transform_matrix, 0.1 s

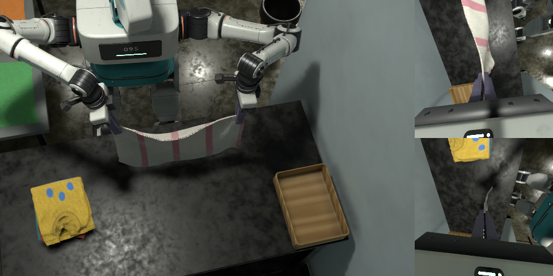R 413 -66 332, 11 28 -95, -99 0 -12, 3. L 412 328 332, 16 -3 -99, -99 -1 -16, 5. Base. Camera 1182 8 1882, -41 12 -90, 13 99 7
right matrix: 0.029 -0.993 0.112 0.413 -0.961 0.003 0.275 -0.066 -0.274 -0.116 -0.955 0.332; gripper: 0.003
left matrix: 0.002 -0.988 0.156 0.412 -0.999 -0.007 -0.031 0.328 0.032 -0.156 -0.987 0.332; gripper: 0.005
base: 0.000 0.000 0.000

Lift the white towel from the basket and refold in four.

right matrix: 0.022 -0.996 0.085 0.414 -0.961 0.003 0.278 -0.066 -0.277 -0.088 -0.957 0.315; gripper: 0.000
left matrix: 0.001 -0.992 0.124 0.413 -1.000 -0.005 -0.029 0.332 0.029 -0.124 -0.992 0.315; gripper: 0.007
